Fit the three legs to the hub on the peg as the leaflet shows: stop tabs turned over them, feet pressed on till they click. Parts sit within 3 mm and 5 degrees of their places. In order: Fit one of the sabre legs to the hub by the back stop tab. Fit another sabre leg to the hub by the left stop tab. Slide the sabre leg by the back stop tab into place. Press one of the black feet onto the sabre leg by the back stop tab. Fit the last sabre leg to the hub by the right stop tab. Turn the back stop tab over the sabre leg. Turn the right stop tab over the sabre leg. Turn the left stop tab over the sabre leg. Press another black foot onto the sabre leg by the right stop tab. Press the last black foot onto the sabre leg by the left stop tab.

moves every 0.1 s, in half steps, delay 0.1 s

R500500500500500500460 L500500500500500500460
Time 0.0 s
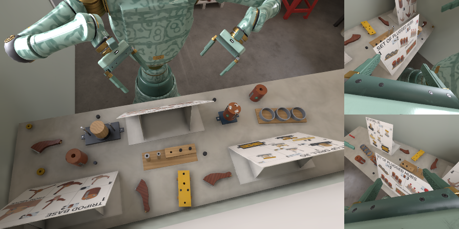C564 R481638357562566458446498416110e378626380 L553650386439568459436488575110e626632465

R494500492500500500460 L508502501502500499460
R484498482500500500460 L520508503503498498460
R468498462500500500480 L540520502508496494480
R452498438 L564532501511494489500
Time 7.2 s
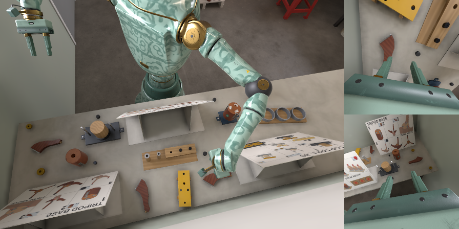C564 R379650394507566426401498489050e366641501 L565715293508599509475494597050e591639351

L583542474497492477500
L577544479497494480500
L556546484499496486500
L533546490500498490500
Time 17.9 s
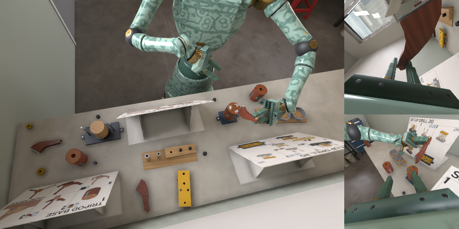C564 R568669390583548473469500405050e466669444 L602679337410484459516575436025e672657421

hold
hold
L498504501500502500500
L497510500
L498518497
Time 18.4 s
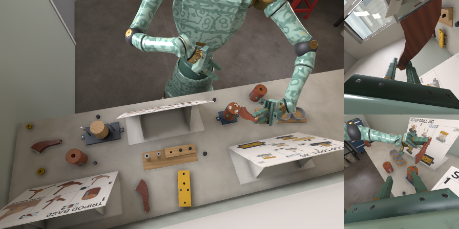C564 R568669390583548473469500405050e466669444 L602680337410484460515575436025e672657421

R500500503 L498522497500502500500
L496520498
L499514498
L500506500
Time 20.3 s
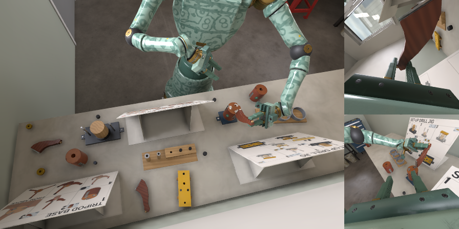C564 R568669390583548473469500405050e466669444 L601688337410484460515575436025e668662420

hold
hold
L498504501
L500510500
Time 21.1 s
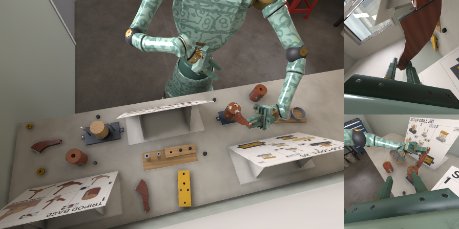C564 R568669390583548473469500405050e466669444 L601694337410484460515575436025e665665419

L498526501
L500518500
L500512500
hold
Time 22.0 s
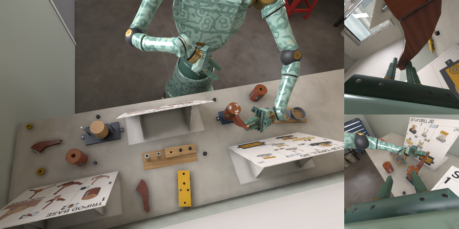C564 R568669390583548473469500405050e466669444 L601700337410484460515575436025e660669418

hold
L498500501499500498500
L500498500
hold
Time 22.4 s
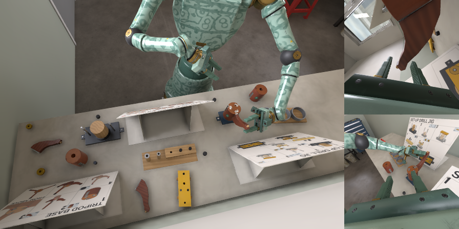C564 R568669390583548473469500405050e466669444 L601700337410484460515575436050e660669418

hold
hold
R486496498502504499500 L509500505
R470492493503512500500 L521502511
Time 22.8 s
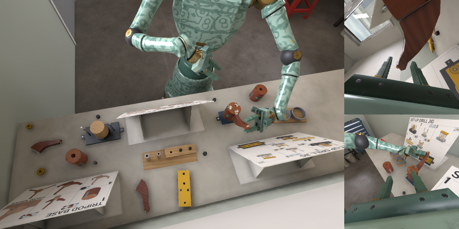C564 R568669390583548472468500405050e466669444 L601700337410484460515575435050e660669418

R445486487504520502500 L540504519501498502500
R421480483507526502500 L556500523504496505500
R410478481508530504500 L553478517514488512500
R404478478509532505500 L546458505527478519500
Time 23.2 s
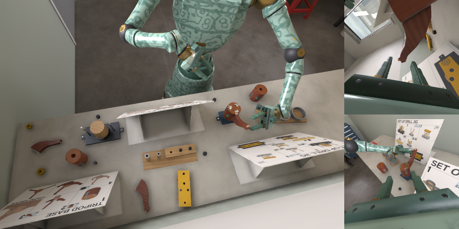C564 R553666387577551461453504412050e459667448 L611700340411483457515577438050e665668422

R404478478510532503500 L543454487541468524500
R404480481510534503500 L541462471551460524500
R401480480509534505500 L539486465560460519500
R403478479508532504500 L540512469567462514500
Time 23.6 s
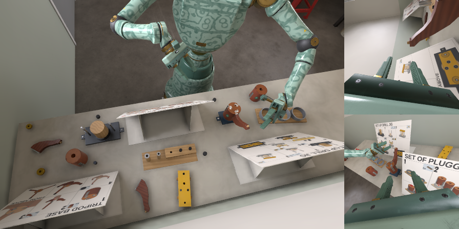C564 R532662382564556447432508427050e448661455 L620692336429489430513595472050e679660431

R403478479508532504500 L537534479571466511500
R401478480508534504500 L529548492574472511500
R403480482509534505500 L519554505577478511500
R408480482509532505500 L512558516577484511500
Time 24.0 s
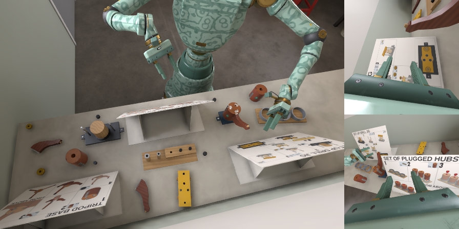C564 R510657378547561437416510447050e441654461 L628700333448527419504596529050e685654435

R425482485507526502500 L501556527578488516500
R447488490504518502500 L488548537580494522500
R471494495 L473534541579500530500
R492498499501502502500 L464516538574502537500
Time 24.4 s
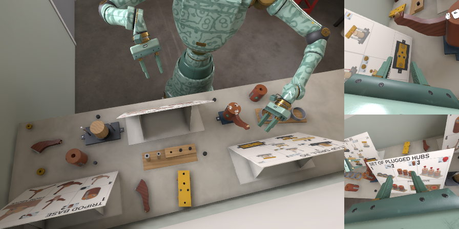C564 R495654375534565432408510463050e437649464 L627711339447562443489562578050e684650432

L456496529566504543500
L452482517559504548500
L460476503545502541500
R501500502 L472478496532500531500
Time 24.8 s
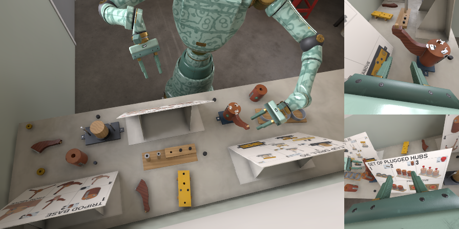C564 R495654375534566433408510463050e437649464 L617710344424560475478513597050e678654425

L486488498516500518500
L496496498
hold
hold
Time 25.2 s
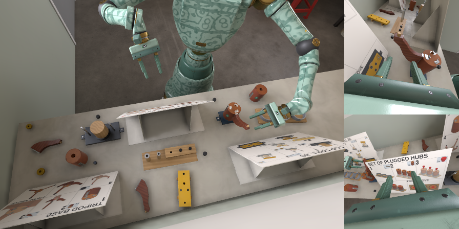C564 R495654375534566433408510463050e437649464 L614708344418554481477500597050e673656422

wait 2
B500498502
B502493509
B506484519
B509476528
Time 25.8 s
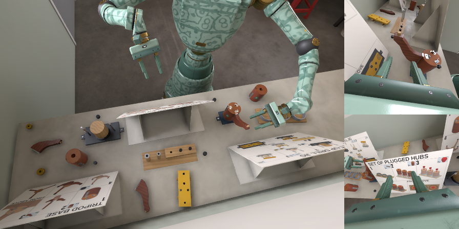C564 R495654374535566433408510462050e436649463 L615708344418554480476500597050e673656423

B512468537
B514462545
B517455553
B519450559
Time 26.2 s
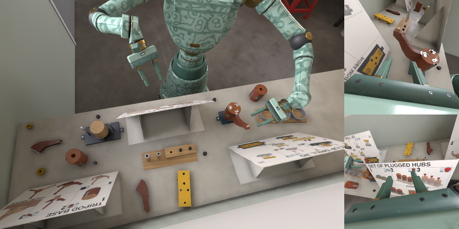C564 R496654364542566437413510452050e427649446 L618708349421554471465500594050e667656433

B522445566
B524441570
B525439571
B526437574
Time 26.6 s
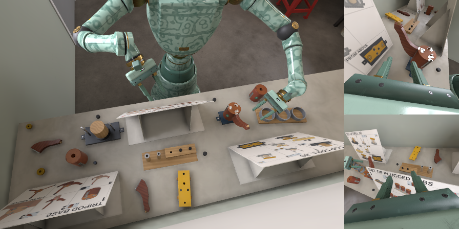C564 R499654348554566447424510436050e416649415 L622708357428554456448500585050e654656449

B525438575
B525438574
B525439572
B524442570
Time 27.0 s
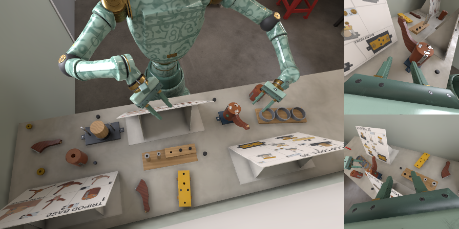C564 R508654331564566461441510420050e411649377 L626708368440554441429500571050e635656465

B521446564
B519451557
L500498503 B517457551
B514463544
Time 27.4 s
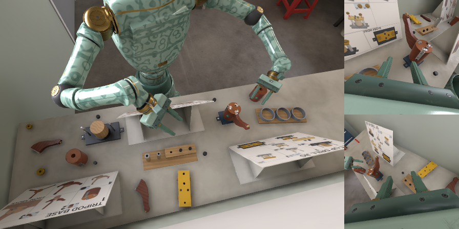C564 R518654318571566474458510410050e414649343 L626708377454554430417500555050e616656474

B511469536
B508477527
B505486517
B502494507
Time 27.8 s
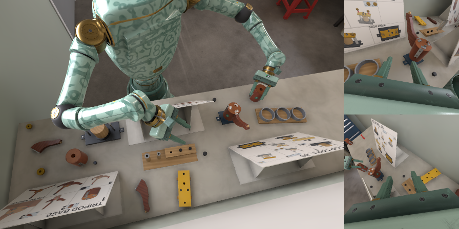C564 R525655311573566483469510406050e419649325 L626707382462554425411500545050e605656478

hold
hold
hold
hold
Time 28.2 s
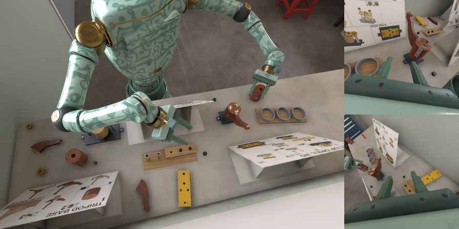C564 R526654311574566483470510405050e420649323 L626708383463554425410500544050e603656478

hold
hold
R493510491500504500500
R486524478501508502500
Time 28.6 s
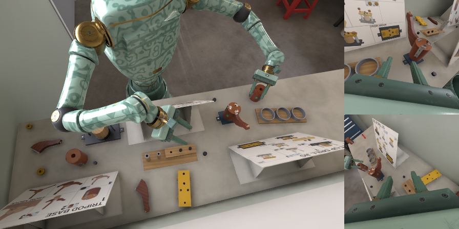C564 R526655311574566483469510405050e420649323 L626708383463554425410500544050e603656478

R475542461501516504500
R466558446501522507500
R460568438503524508500
R457570435503526508500
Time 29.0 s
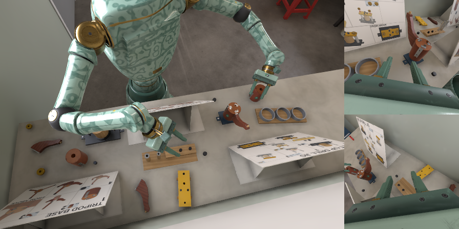C564 R520666301568569475457510410050e415651325 L626708383463554425410500544050e603656478

R459572433501528507500
R457572435501528507500
R456572433501526507500
R456572433501526507500
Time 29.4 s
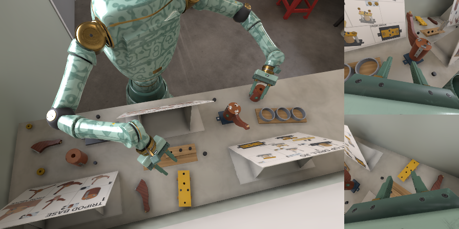C564 R511682286558573463439509421050e411655327 L626708383463554425410500544050e603656478

R457572435503528508500
R458572436503528508500
R455572436501526507500
R455572436501526507500
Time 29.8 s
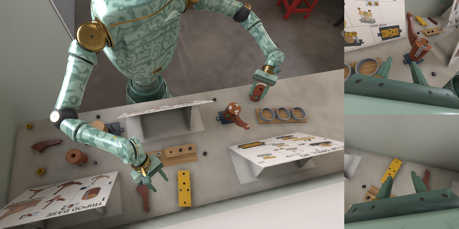C564 R501698271545577454424506435050e411659329 L626708383463554425410500544050e603656478

R457572435501528507500
R457570437501528507500
R459568441501526507500
R462568444502524506500
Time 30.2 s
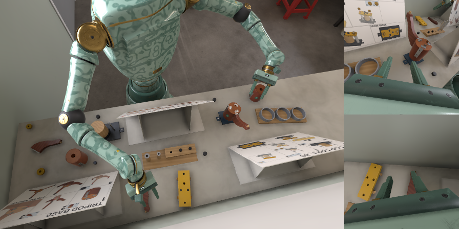C564 R491715257531579448412503452050e416664330 L626708383463554425410500544050e603656478

R473566458501518504500
R482560473500512503500
R490542487500506503500e523506500
R498524497e513498497
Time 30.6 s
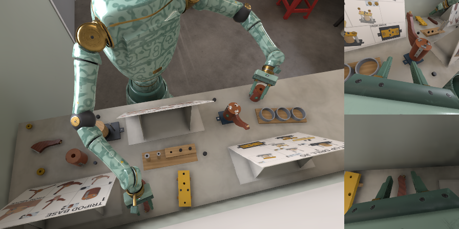C564 R485729249522581446407500463050e424669330 L626708383463554425410500544050e603656478

R502510499e506498498
R501504502
hold
hold
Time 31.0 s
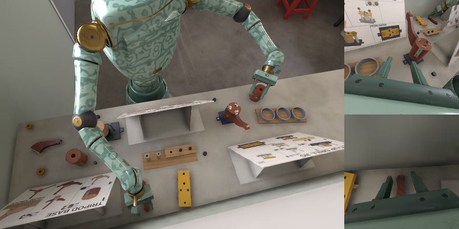C564 R486732248521581445407500463050e426669330 L626708383463554425410500544050e603656478

hold
R502504506
R503512510
R504520512
R503524510
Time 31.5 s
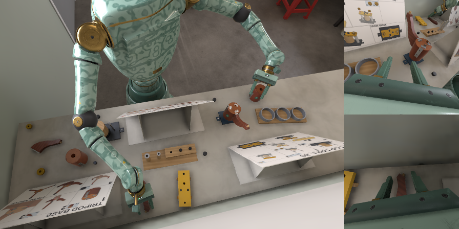C564 R486734250521581445407500463050e426669330 L626708383463554425410500544050e603656478

R502520506
R500512503
hold
hold
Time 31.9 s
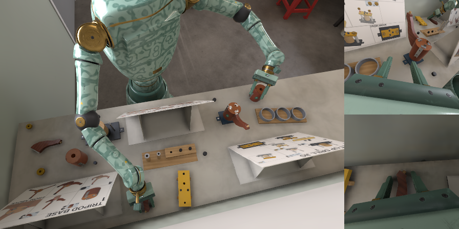C564 R486738251521581445407500463050e427671331 L626708383463554425410500544050e603656478

R500500500500500500460
R500500500500500500460
R500498500500500500460
R498498501500500500490
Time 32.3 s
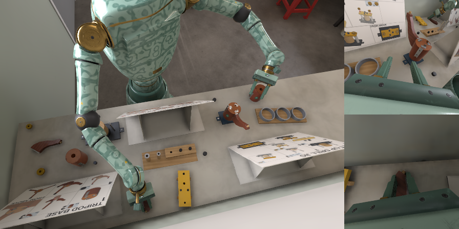C564 R487738251521581445407500463025e427671331 L626708383463554425410500544050e603656478

R498498501500500500490
R500498500500500500490
R500498500
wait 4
R498488501 L498492494500498500500
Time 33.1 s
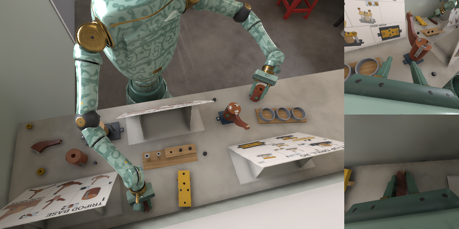C564 R487738251521581445407500463025e427671331 L626708383463554425410500544050e603656478

R500474503 L496482485502496499500
R502454503 L492470473503496498500
R508436507 L487458464504494499500
R519424515 L487452457504492499500
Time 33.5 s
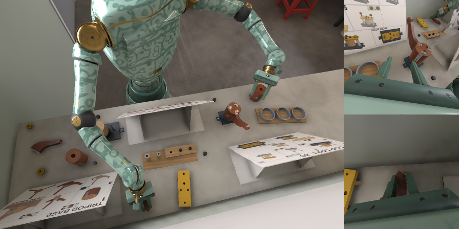C564 R487730251521581445407499463025e425669330 L625703378465556425409500542050e604655478

R531418524e488464484 L487452457503492498500
R536414527e495456481 L489462466503492498500
R539416531e500450480 L493474478
R540414532e504448479 L496484488502498499500
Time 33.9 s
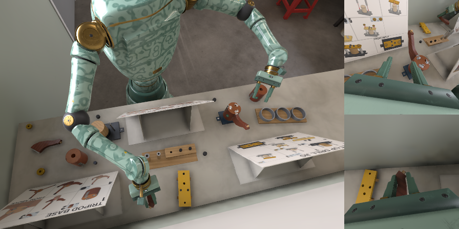C564 R494712256521581445407499463025e421661327 L622694370471558424407500536050e605650475

R539414531502500499500e510446480
R540414532e514446482 L500498500
R539418531e518448484
R531434524e517454487
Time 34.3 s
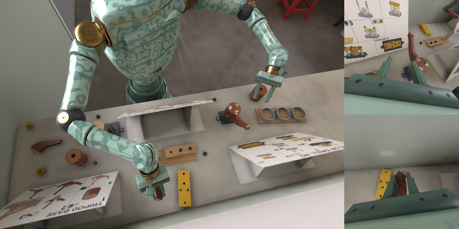C564 R502694263522581445407500463025e423650323 L622693369471559424407500536050e606649474

R522452518
R510474510
hold
R500498500
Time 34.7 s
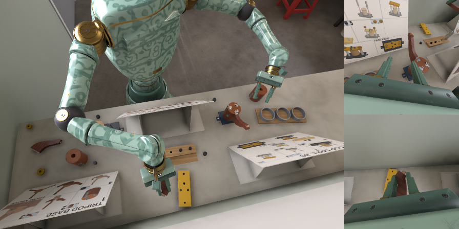C564 R506685266522581445407500463025e426643321 L622693369471559424407500536050e606650474

hold
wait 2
B500502498
B500508493
B500517487
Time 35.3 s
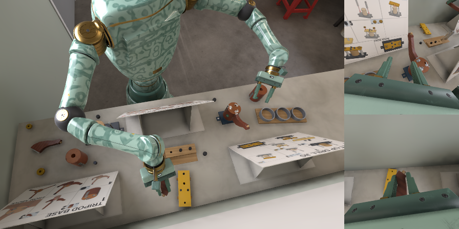C564 R506685266522581445407500463025e426643321 L622693368471559425407500536050e606650474

B500526480
B499534473
B499541467
B500547462
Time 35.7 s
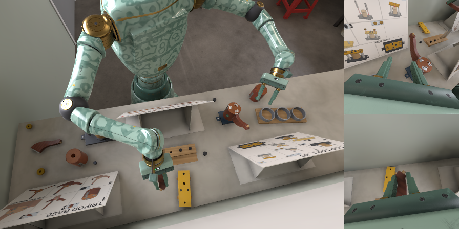C564 R503685272518581444405500470025e427643331 L626693366466559427410500543050e616650472

B501551458
B501555455
B500556454
B500556455
